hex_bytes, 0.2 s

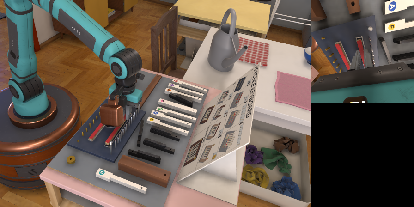R -60 678 731, 0 100 0, 93 0 -36, 11. Camera 731, 5 64 76, 100 -8 0

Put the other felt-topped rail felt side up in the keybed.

80580181B80A7A2800FFA
